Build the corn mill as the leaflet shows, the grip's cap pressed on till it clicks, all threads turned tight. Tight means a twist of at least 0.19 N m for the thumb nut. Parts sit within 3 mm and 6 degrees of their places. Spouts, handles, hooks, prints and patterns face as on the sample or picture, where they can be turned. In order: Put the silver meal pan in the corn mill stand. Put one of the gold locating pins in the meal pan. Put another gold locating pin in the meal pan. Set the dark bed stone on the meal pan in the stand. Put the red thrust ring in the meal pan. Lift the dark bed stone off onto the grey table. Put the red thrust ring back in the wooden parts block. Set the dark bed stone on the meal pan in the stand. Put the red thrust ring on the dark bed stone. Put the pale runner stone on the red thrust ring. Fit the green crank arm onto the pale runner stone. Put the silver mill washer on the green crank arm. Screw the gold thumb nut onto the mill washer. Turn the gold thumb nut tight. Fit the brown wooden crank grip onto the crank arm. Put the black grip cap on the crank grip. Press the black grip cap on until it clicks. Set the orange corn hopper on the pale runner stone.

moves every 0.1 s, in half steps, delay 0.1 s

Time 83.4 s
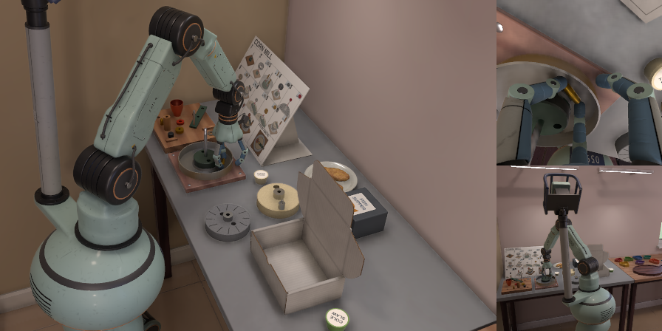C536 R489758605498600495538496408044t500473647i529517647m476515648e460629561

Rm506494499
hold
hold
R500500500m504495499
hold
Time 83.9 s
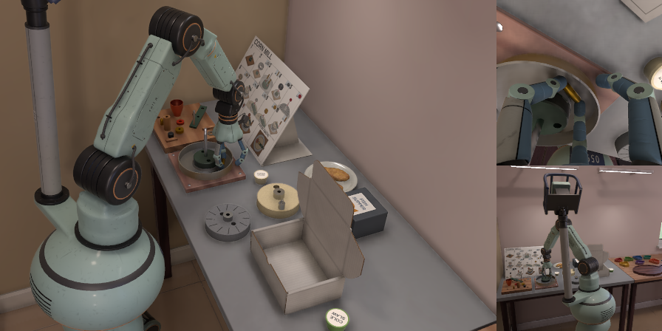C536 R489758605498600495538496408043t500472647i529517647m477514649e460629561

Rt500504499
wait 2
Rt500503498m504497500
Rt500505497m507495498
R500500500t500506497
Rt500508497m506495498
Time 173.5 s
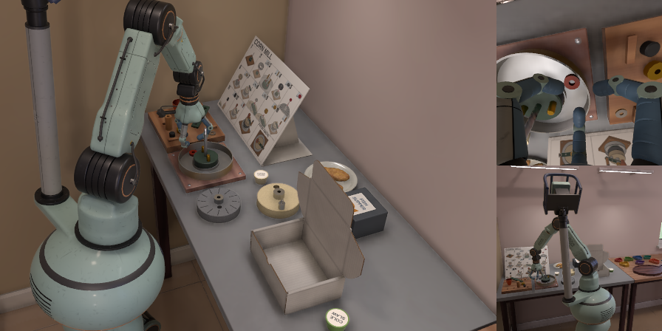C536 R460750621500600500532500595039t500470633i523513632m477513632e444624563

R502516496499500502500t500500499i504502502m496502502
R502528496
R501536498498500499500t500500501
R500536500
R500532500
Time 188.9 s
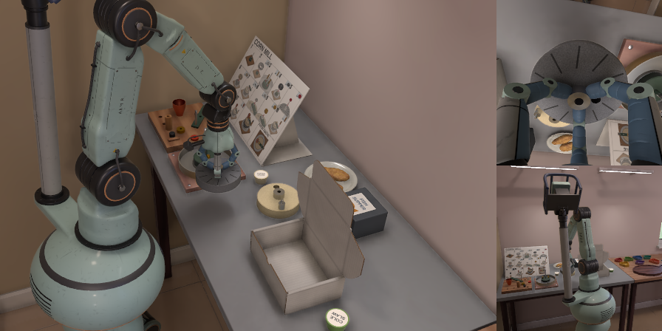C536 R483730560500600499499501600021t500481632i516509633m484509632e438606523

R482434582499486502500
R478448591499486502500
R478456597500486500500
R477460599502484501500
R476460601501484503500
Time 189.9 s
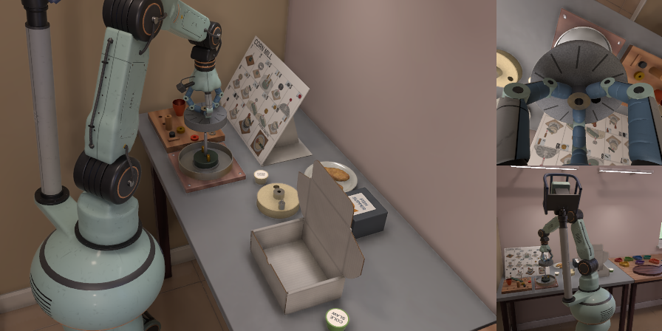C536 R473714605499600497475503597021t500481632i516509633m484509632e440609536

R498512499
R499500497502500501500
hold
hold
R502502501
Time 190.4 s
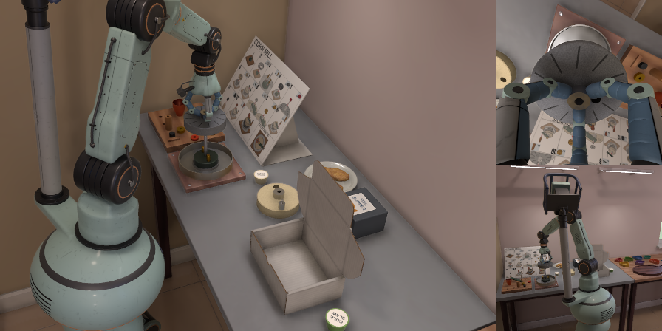C536 R472717606498600498474502597021t500481632i516509633m484509632e441610539

R502512501
R502516501
R500514500
R498522499
R499532497
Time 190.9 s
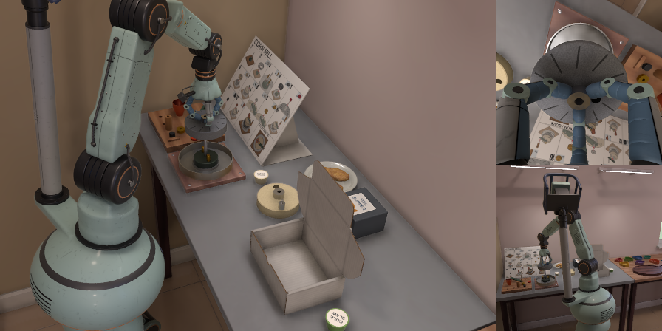C536 R473722606499600498474502597021t500481632i516509633m484509632e442611541

R501542498
R500550500
R500552500
R500550500
R500540500
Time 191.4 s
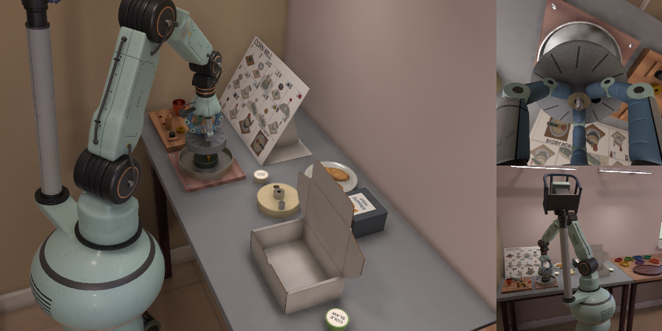C536 R473736606498600498474502597021t500481632i516509633m484509632e445615548

R500530500
R500526500
R500524500
R500518500
R500510500
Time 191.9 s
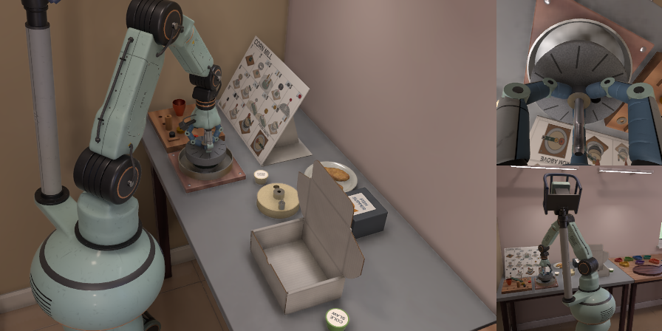C536 R473746606498600498474502597021t500481632i516509633m484509632e448619553

R501504498
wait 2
R500502500t500513492i480489484m519490486
Rt500505497i492496495m507496496
Rt500499500i501500500m499500500
Rt500497500i503502500m497502500
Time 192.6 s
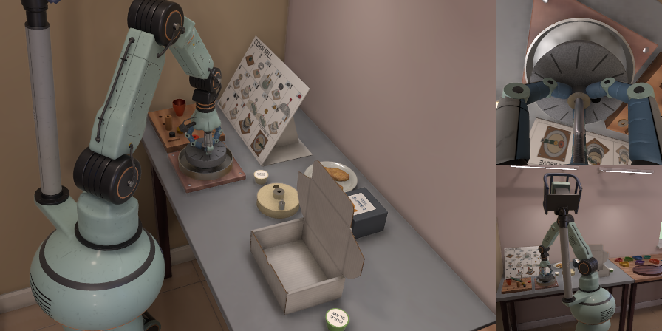C536 R473747606499600498474501597022t500481632i516509633m484509632e449620554

Rt500495500i504503500m496502500
Rt500492501i507505500m493504500
Rt500494500i505503500m495503500
Rt500497500
hold
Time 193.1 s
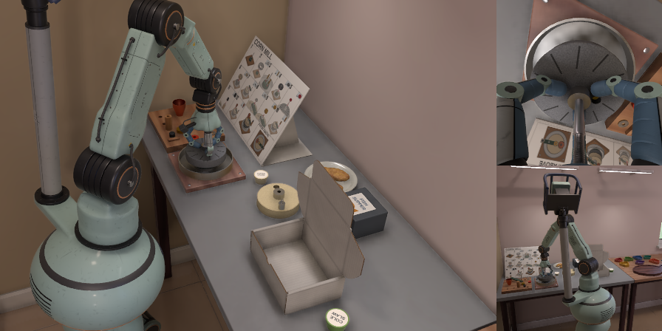C536 R473748606499600498474502597038t500472632i523513633m477513632e449620555

Rt500501500
R500498500
R500488500
R500474500
R500450500
R500428500
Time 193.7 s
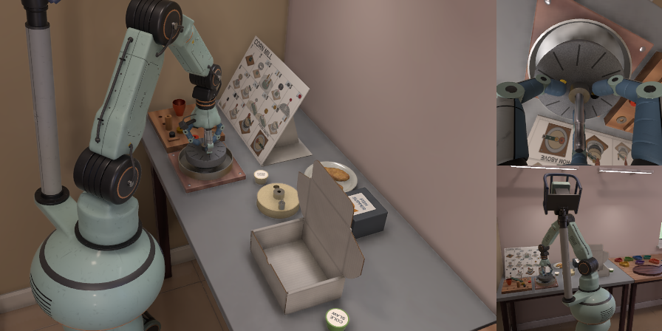C536 R473744606499600498474502597038t500473632i524514633m477513632e448619553

R498412504500504500500
R494408513500512500500
R486430538500532500500
R480464563500552500500
R476498577500560500500
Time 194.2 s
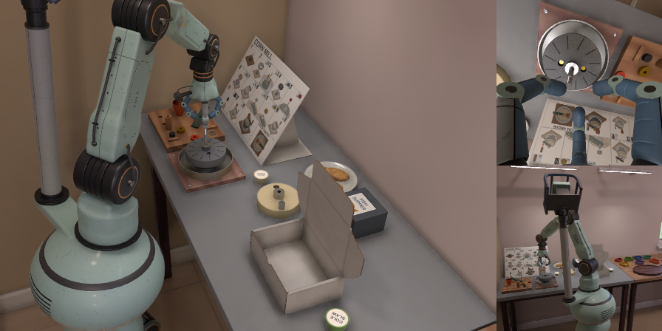C536 R471723612499600499492501600038t500473632i524513633m477513632e443613545

R475522579500562500500
R475534579502564501500
R475544574503564499500
R478562567503556499500
R481578555503544499500
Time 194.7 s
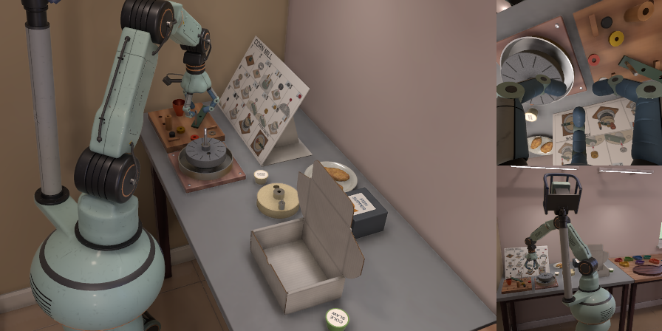C536 R464731633499600499549501587038t500473632i524513633m477513632e443622560

R489586537502530501500
R495582517502516501500
R499560506
R500534500
R501516498
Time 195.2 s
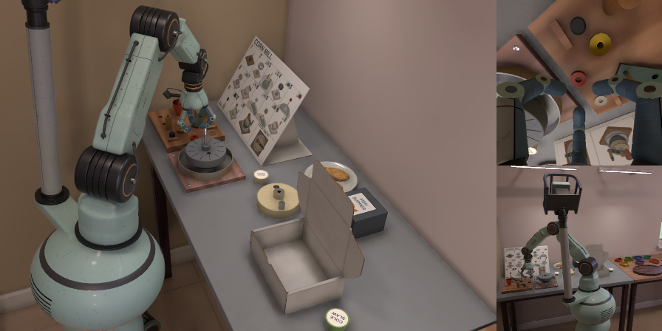C536 R461750640499600499565501576038t500473632i524513633m477513632e445633573

hold
R500500500
hold
R500502500
R498512499
R498526499500502500500
R498536499
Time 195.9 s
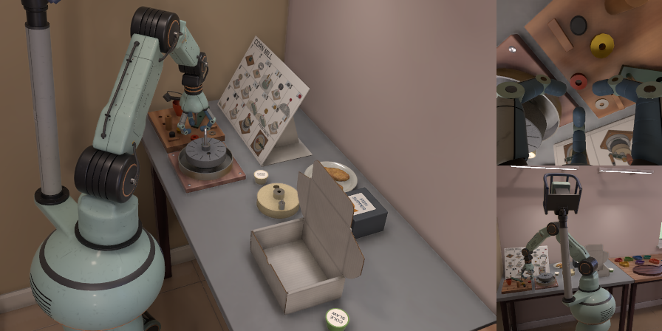C536 R461753639499600500565501576038t500473632i524513633m477513632e445635575

R500538500
R501532498
R500524500501500498500
R500512500
hold
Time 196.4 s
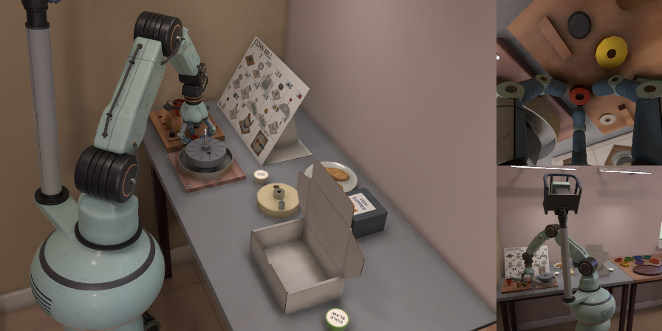C536 R461761639500600500565500576038t500473632i523513632m477513632e446639578

hold
Rt500504500i496498500m504498500
hold
Rt500504500i496498500
Rt500503500i496498500m504498500
Ri496498501
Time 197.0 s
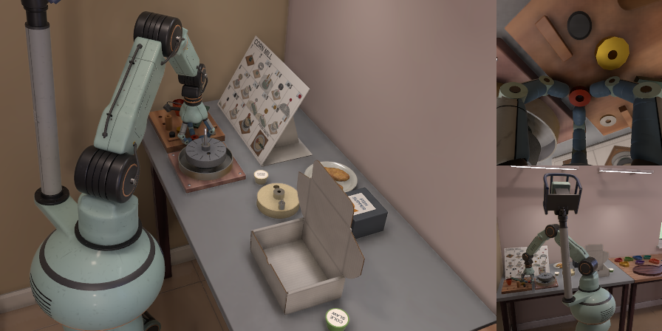C536 R461761639500600500565500576030t500477632i520512632m480512632e446639578

Rt500502501i496498501m504498501
Rt500503500i496498500m504498500
Rt500499500i499499500m501500500
Rt500501498i497498497m503498497
Rt500503498i494497496m505497496
Ri495497497
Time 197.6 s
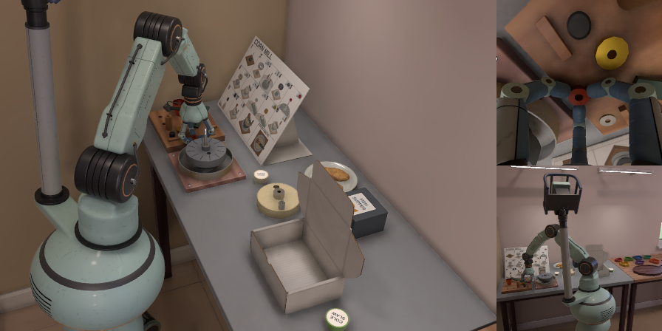C536 R461761639500600500565500576024t500479632i517510633m483510632e446639578

Rm504498498
hold
hold
R500494500
R500486500
R500482500
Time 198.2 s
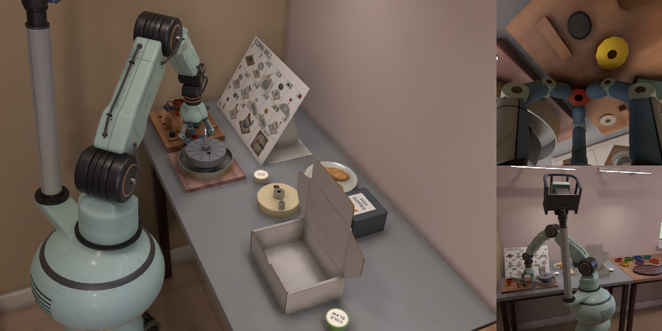C536 R461761639500600500565500576023t500480632i516509632m483509632e446639578

R500484500
R500490500
hold
hold
hold
R500488500
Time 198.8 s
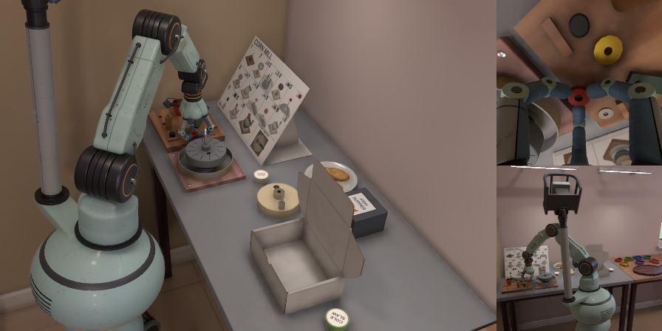C536 R461758639500600500565500576023t500480632i516509632m483509632e446637576

R500472500
R500446500
R501424498
R504410485497498501500
R509408469497494501500
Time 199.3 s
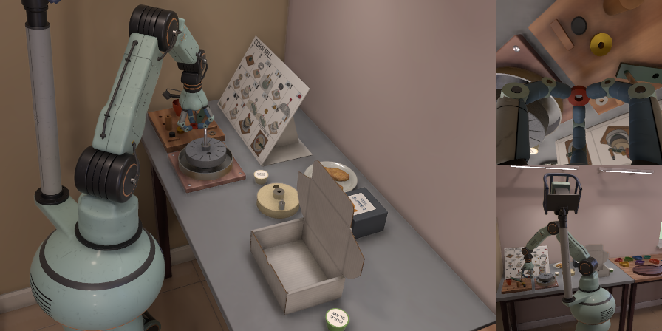C536 R461747639500600500565500576023t500480632i516509632m483509632e444631572

R518418447499490502500
R526432429499486502500
R530444415499484502500
R532454411497484501500
R530460415497484501500
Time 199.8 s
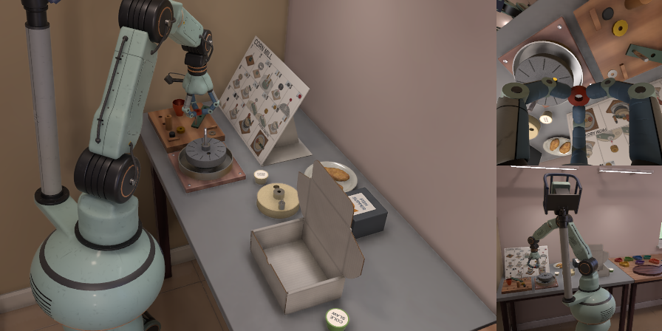C536 R467726624499600500557501582023t500480632i516509632m483509632e443618554

R525466426497486501500
R518476447497490501500
R512486468498494499500
R506494487
hold
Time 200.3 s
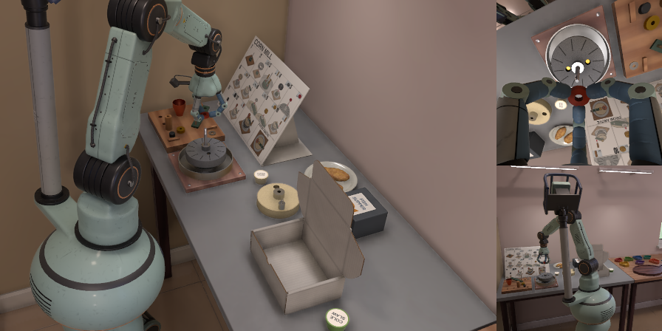C536 R473718606498600499547502588023t500480632i516509632m483509632e441611540

hold
R500512500499500502500
R500526500
R502538501
R501544503
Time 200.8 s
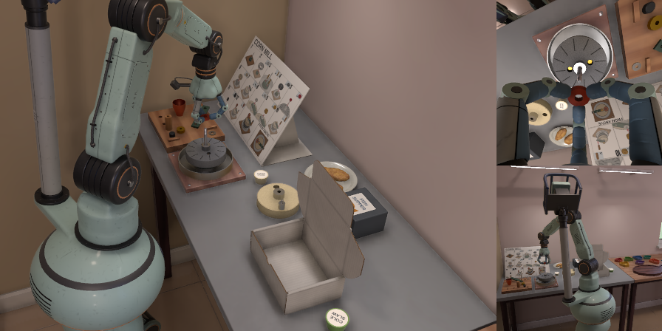C536 R473720606497600499547502588023t500480632i516509632m483509632e442611541

R500538500
R500528500
R500522500502500501500
R500526500
R500540500
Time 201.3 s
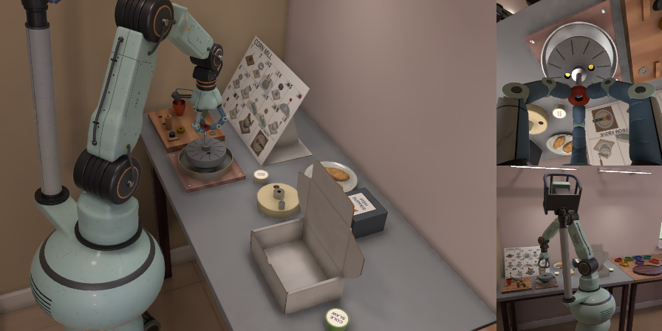C536 R473730606497600499547502588023t500480632i516509632m483509632e444614545

R500552500
R500552500
R500544500
R500532500
R500520500
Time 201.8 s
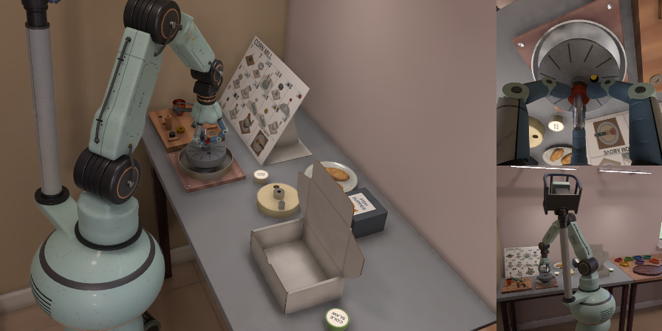C536 R473742606497600499547502588023t500480632i516509632m483509632e448618551

R500510500
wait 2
Rt500501499i498499499m502500500
Rt500500501i499500500m501500500
Rt500498500i502501500m498501500
Rt500496500i504502500m496502500
Rt500490500i510506500m491505500
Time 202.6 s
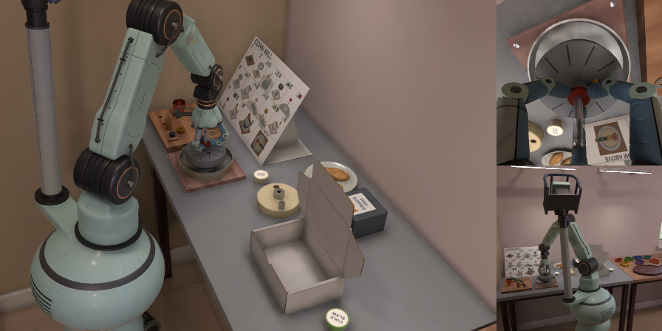C536 R473745606497600499547502588027t500478632i518510632m482510631e449619553

Rt500491501m491505501
Rm494504501
hold
R500492500
R500480500i500500501
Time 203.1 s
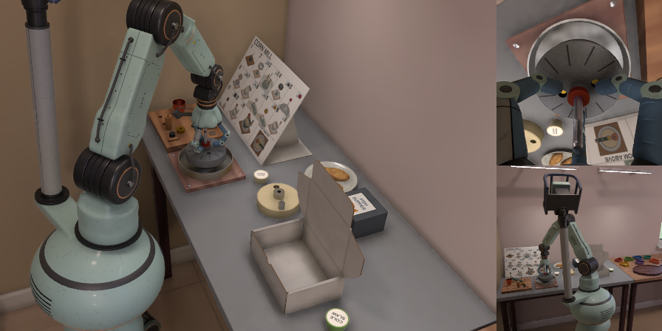C536 R473744606497600499547502588046t500468633i527515632m474515632e448618552

R500458500
R500434500
R504414495
R512404488498502499500
R533424475498508499500
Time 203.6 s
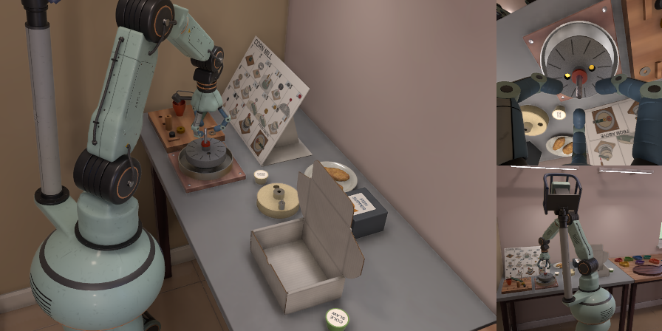C536 R474725605497600499548502588046t500468633i527515633m474515632e443612542

R561466454500514500500
R580506441500518500500
R583532438498520499500
R581544437498520499500
R579548438499518497500
